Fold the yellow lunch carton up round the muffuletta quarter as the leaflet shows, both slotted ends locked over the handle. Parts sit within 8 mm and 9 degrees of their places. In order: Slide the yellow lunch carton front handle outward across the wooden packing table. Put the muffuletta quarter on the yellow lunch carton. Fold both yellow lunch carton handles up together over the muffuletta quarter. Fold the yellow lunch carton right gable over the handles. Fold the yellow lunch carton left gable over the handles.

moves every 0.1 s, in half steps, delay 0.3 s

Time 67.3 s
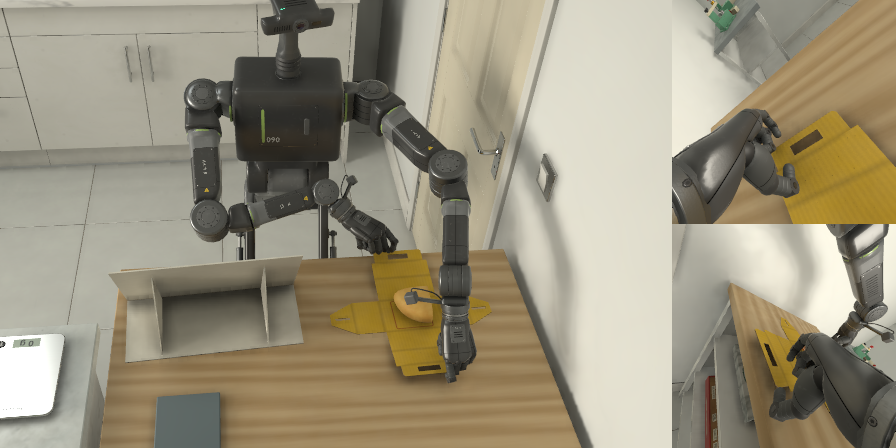C544 R543861600530594481580465452028t516517606i517577608m506543574r490540566l479539559e433836599 L578863510498599513485487598028t516483607i516423608m507457574r490459565l478460559e579796605

hold
R511514506 L498508499506500501500
R520528509 L497522501511500501500
R522530505 L494524508511500501500
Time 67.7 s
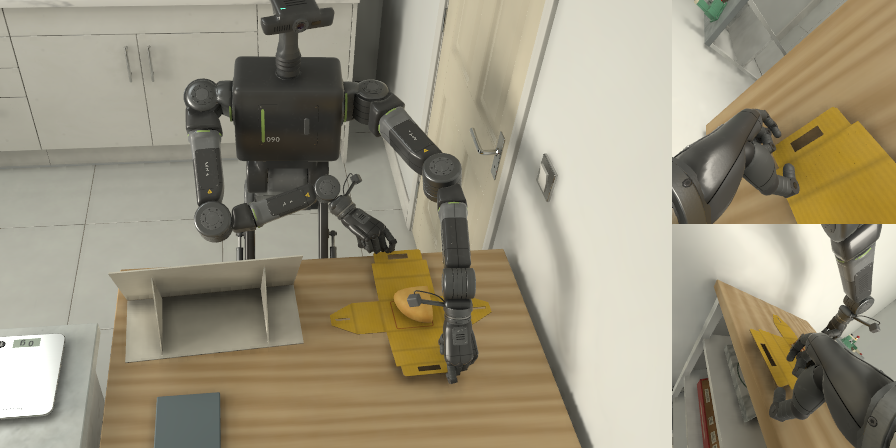C544 R543861600530593478575463446028t516517606i517577608m506543574r490540566l478539560e434839600 L579863511497598518486482597028t516483607i516423608m507457574r490460566l478461560e576797603

R518518496498500499500 L497512514509500500500
R516508491 L497500519
R515504485 L495498522
R511494483 L496492520
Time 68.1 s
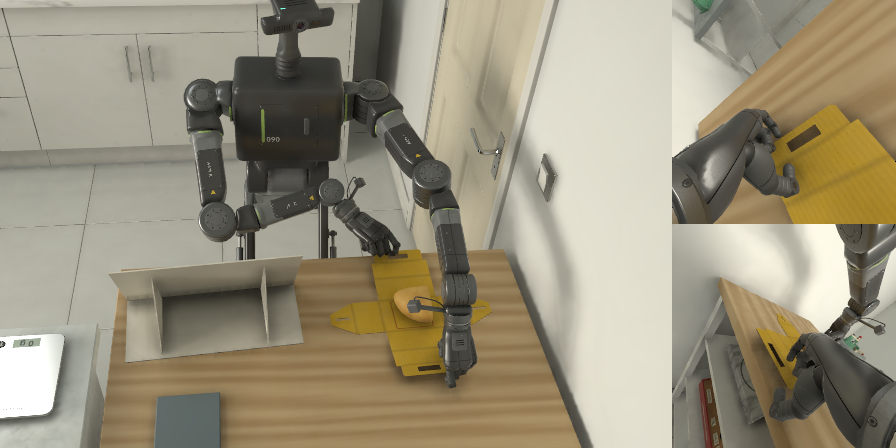C544 R546866601530593479576463446028t516517606i517577608m506543574r490540566l478539560e437841602 L578867511497597524486476596028t516483607i516423608m507457574r490460566l478461560e569800600

R508488484 L496484516
R505478487 L495478513
R502472488e507478486 L497474514
R501460489 L496462516
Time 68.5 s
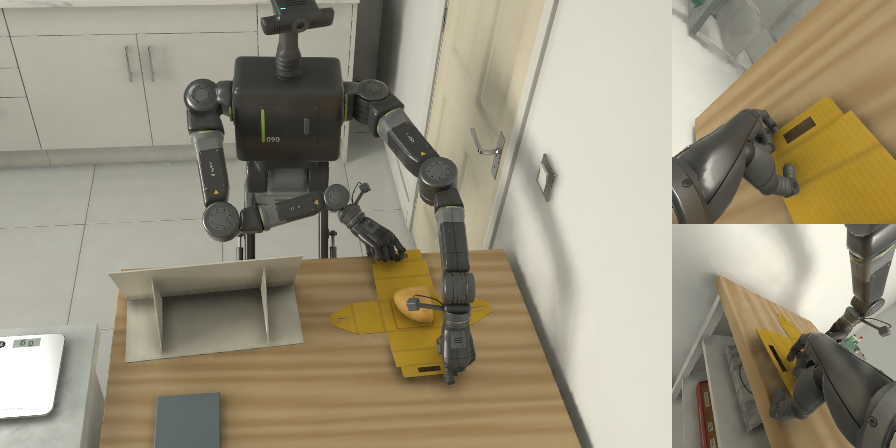C544 R549867598530593478576463446028t516517606i517577608m506543574r490540566l478539560e439840603 L578867515496597526486474596029t516483607i516423608m507457574r490460566l478461560e574799603

R502454488 L497450519m499500500e527466514
R501450485 L496444520i500502499
R500452482e508456477 L494446524i500503499
R502450479e505440469 L494446528
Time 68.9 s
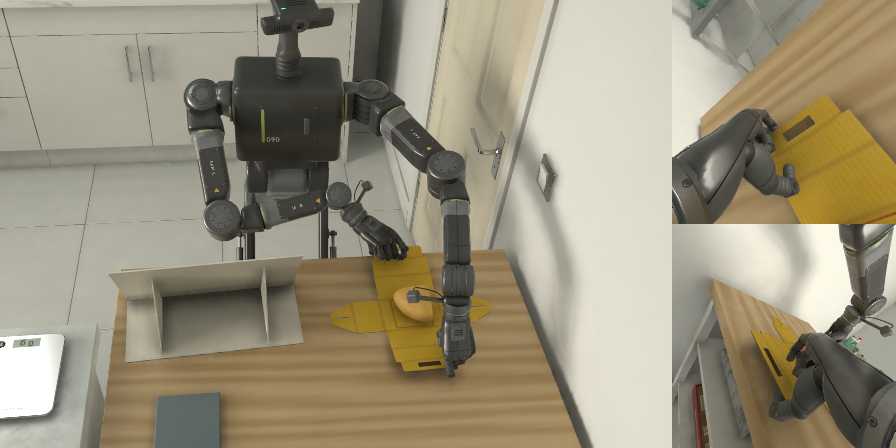C544 R550862595531593478576462446029t516517607i517577608m506543574r490540566l478539560e440837600 L578862517496597525486474596029t516483607i516422608m507456574r490460566l478461560e579795605

R501452476e506442472 L492446532
R502456474e504446475 L492450536i500503499
R502456471e503442477 L491452538
R503458468e501444480 L491456543i500503498m501500501
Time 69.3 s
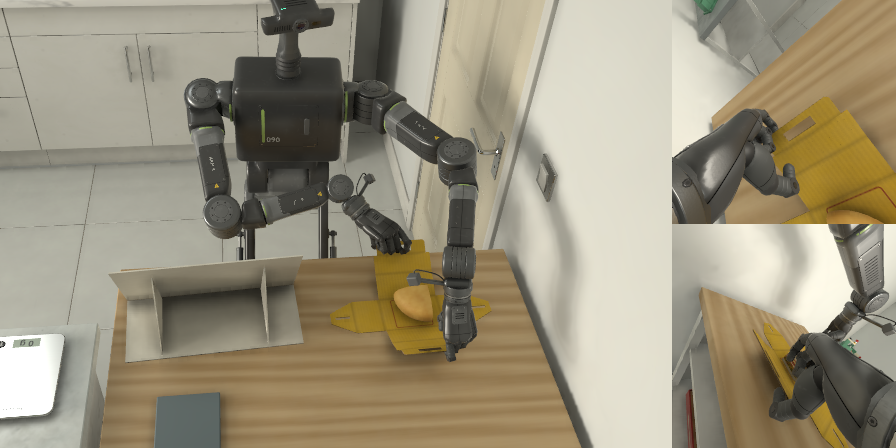C544 R551853591531593478576462446028t516517607i517577608m506543574r490540566l478539560e441829596 L577852521496597526486474596029t516483607i516422608m506457574r490460566l478461560e585788610

R503462465e502446483 L492460545
R504464462e499446484 L492464550
R503468461e502454488 L491468552
R504472459498500499500e499470493 L490472553
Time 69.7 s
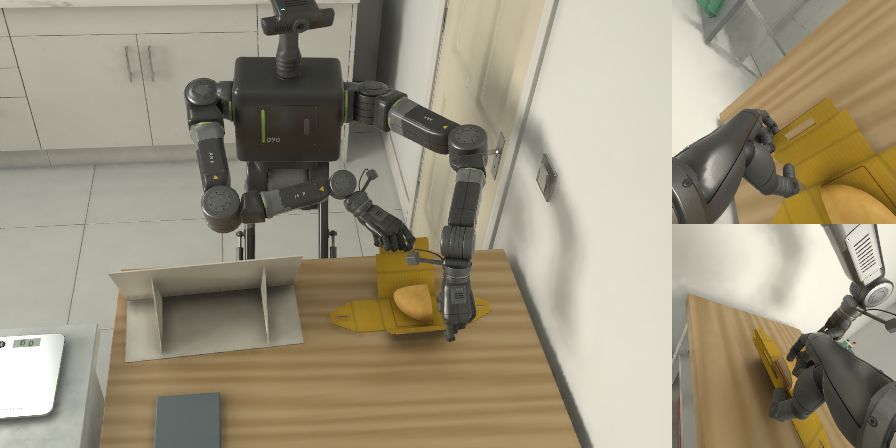C544 R552845585530593478576462446028t516517607i517577608m506543574r490540566l478539560e441818591 L576843528496597525486474596028t516483607i516424607m506457574r490460566l478461560e592783616

R504474459497500496500e500482496 L489476551i500500501m500500499
R502480467497500496500 L491482543
R501486478497500496500 L493488530
L496492516i499500500
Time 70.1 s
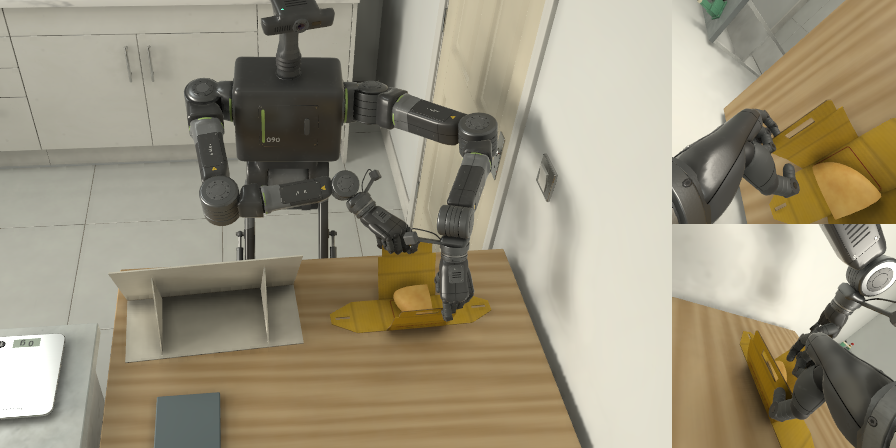C544 R553839577531593478576462446028t516517607i517577608m506543574r490540566l478539560e441809589 L575838538497597525486474596028t516483607i516425606m507457575r490460566l478461560e598779624

R499494497 L496496507
hold
hold
Li500499500
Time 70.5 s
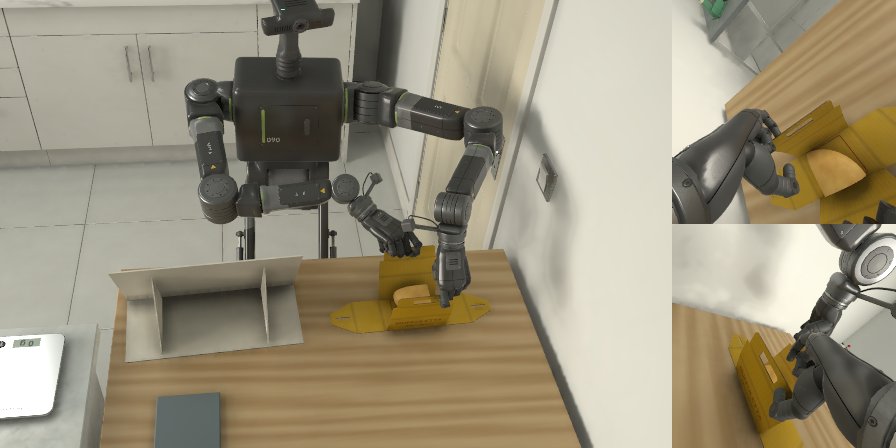C544 R554836572532592476575460447028t516517607i517577608m506543574r490540566l478539560e441808588 L574835544496597525486474596028t516483607i516424608m507457574r490460566l478461560e601779629

R496498503 Lt500500501i500499502
Lt501504508i499493510
Lt502514515i499483516
Lt499523514i499478513
Lt499522507
Li501494500
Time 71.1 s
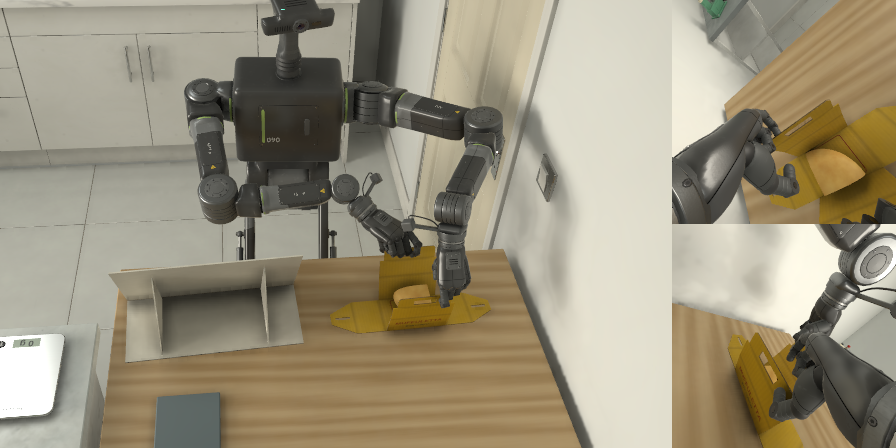C544 R554836572533592476575460447028t516517607i517577608m506543574r490540566l478539560e441808588 L574835544496597526486474596031t517484610i516420612m507457574r490460566l478461560e601779629

Lt499505500i501496499
Lt499503500i501496499
Li501497499
hold
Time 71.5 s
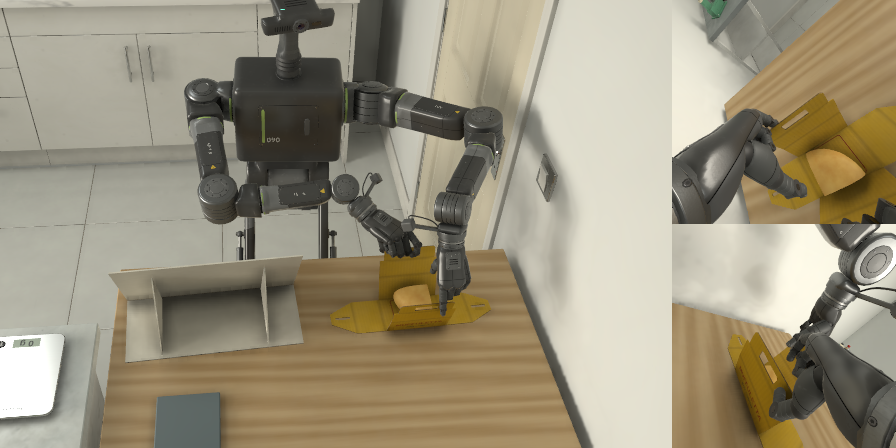C544 R554836572533592476575460447028t516517607i517577608m506543574r490540566l478539560e441808588 L574835544496597526486474596067t516509623i515397624m507457574r490460566l478461560e601779629

R497498501 L496496500 B500500501
R495498497500502500500 L493496496i500498499 B500499503
R493498492 L489498492500502500500i500496499 B499498506
R489496487500504500500 L485498485500504500500 B498496510
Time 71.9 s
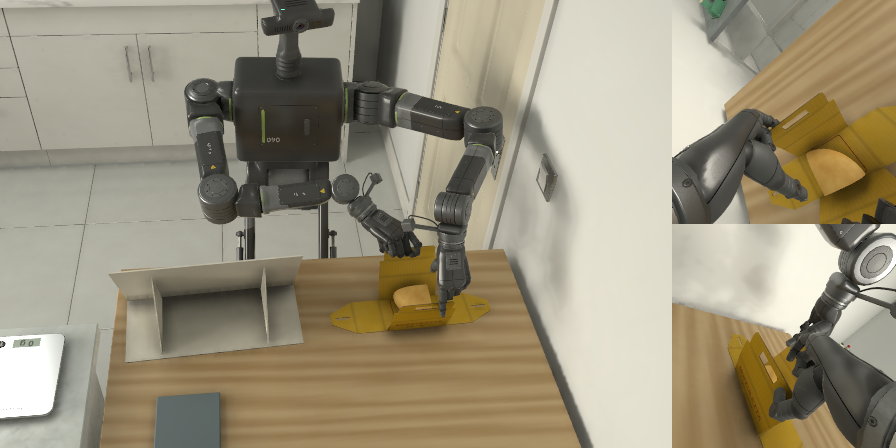C544 R554836572533592476575460447028t516517607i517577608m506543574r490540566l478539560e441808588 L574835544496597526486474596071t516512623i516394624m507457574r490460566l478461560e601779629

R486496484500506500500t500499500 L481496481500506500500i499496498 B498495513
R484496483500508500500 L478496477500508500500 B498495516
R483498477500508500500 L475496471500508500500 B498494518
R483498473500508500500 L474498468500508500500 B497493520
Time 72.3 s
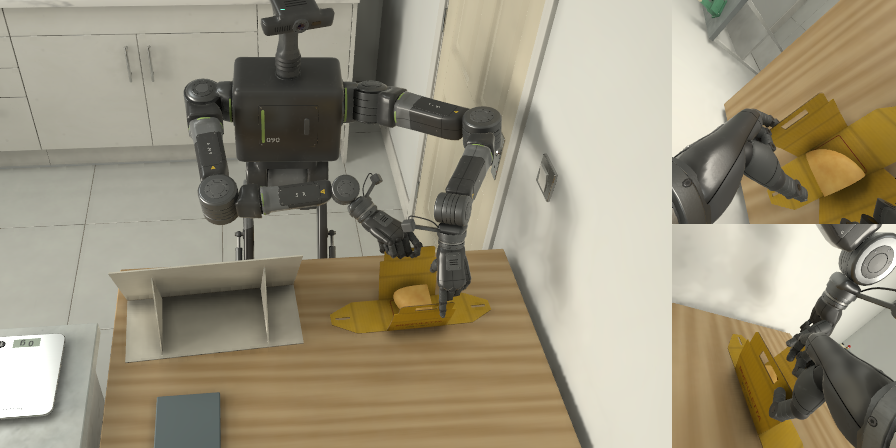C544 R554836572532592477575460447028t516517607i517577608m506543574r490540566l478539560e441808588 L574835544496597526485474595072t516512623i516394624m507457574r490460566l478461560e600779629

R481498472498508499500 L470498466498508499500i500501501 B497493521
R479498471498510499500t499500500 L469496465498510499500i500502501 B497493522
R479498471500510500500 L469496465498510499500i500503501 B497492523
R480498469500510500500t499501500 L470498463500510500500i500503501 B497492524
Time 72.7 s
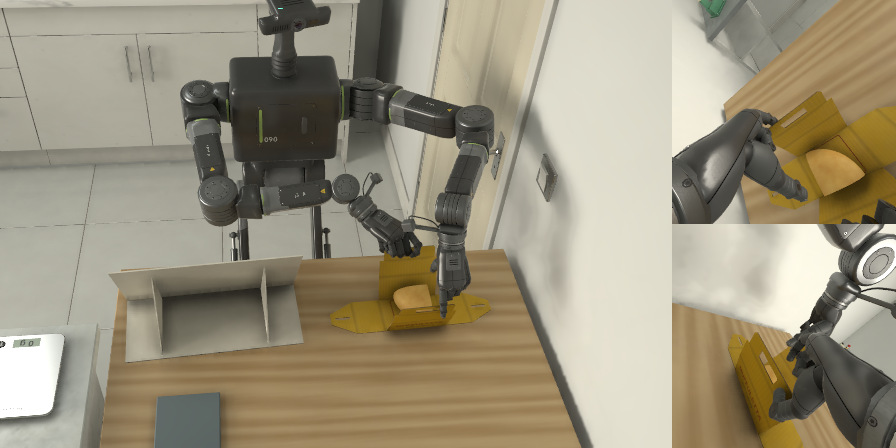C544 R554836572532592477575460447029t516516607i517577608m506543574r490540566l478539560e441808586 L574835544496596526486473595073t516512623i515392622m507457574r490460566l478461560e595779630

R477498470500510500500e488494496 L468498463500510500500i500502500e466498462 B497492524
R479498471500510500500t500501500 L470496463500510500500i500503501 B497492523
R480496474500510500500 L470496466498510499500i501503501 B497493521
R482498475500508500500 L473498470500508500500i501504501 B497494519
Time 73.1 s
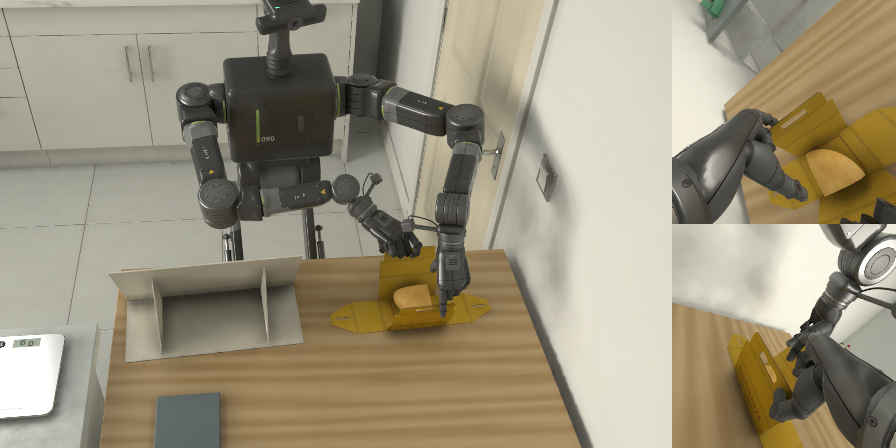C544 R554836571532592476575460447029t516516607i517577608m506543574r490540566l478539560e441808584 L574835544496597526486474595072t516512623i515394623m507457574r490460566l478461560e590779632

R484498478500508500500 L476498473500508500500i501505501 B497494517
R487498482500506500500 L480498478500506500500i500505501 B498495515
R487496486498506499500 L483496482498506499500i500504501 B498496513
R490496488 L485496485i500504501 B499497510
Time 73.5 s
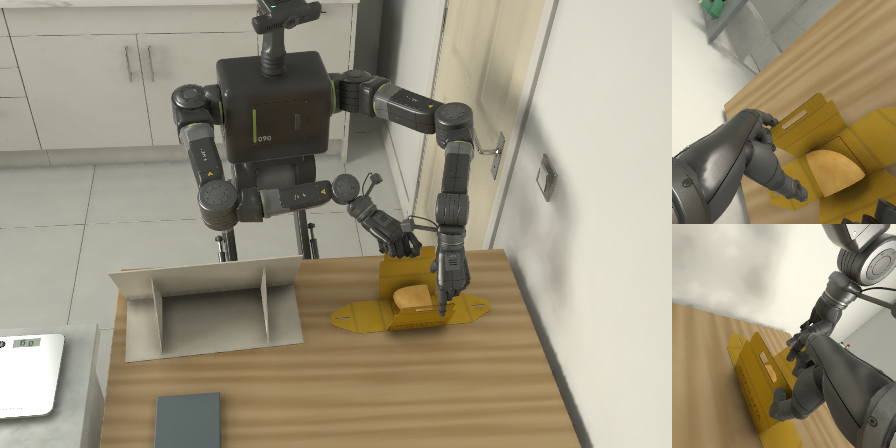C544 R554836571532592476575460447028t516517607i517577608m506543574r490540566l478539560e441808582 L573835544496597526486474596070t516512623i515397624m507457574r490460566l478461560e583779632

R495498493500502500500 L491498491i500504501 B499497506
R495498497t500499500 Li500504501 B500499503
hold
Li500502501
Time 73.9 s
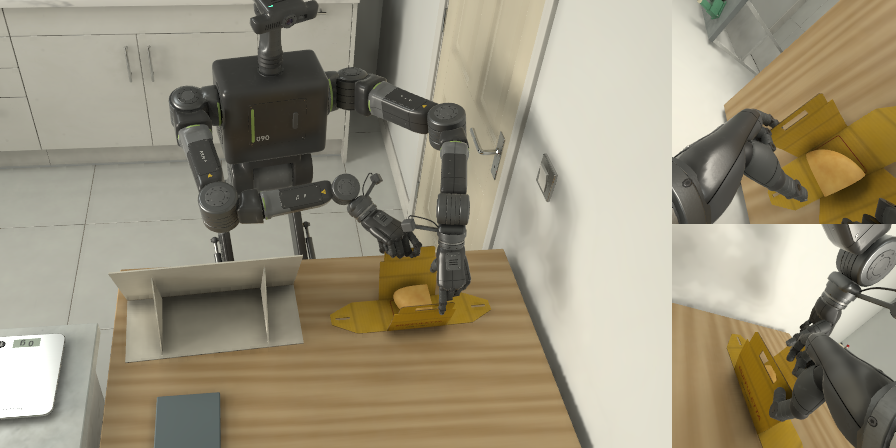C544 R554836572532591476574460447028t516517607i517577608m506543574r490540566l478539560e442808581 L574835544496597526486474596068t516512623i516402625m507457574r490460566l478461560e579780633

Rt500500499 Li500502501
hold
Li500501500
Li500499500
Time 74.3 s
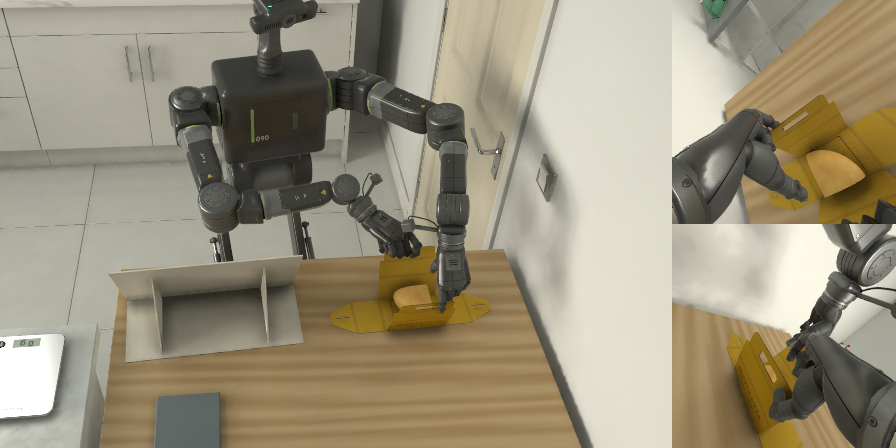C544 R554836571532592476575460447029t516516607i517577608m506543574r490540566l478539560e442808581 L574835544496597526486474596066t516512623i516406626m507457574r490460566l478461560e579780633

hold
Li500498499
Li500498499
hold
hold
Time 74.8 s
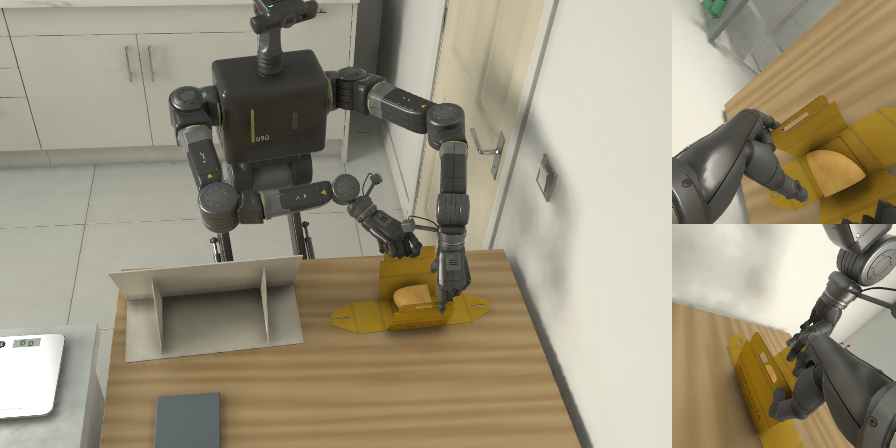C544 R554836571532592476575460447028t516517607i517577608m506543574r490540566l478539560e442808581 L574835544496597526486474596066t515512623i516405627m507457574r490460566l478461560e579780633

hold
Li499500500
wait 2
Li500501500
hold
Li501502500
hold
Li501501501
Li500501501
Li500502501
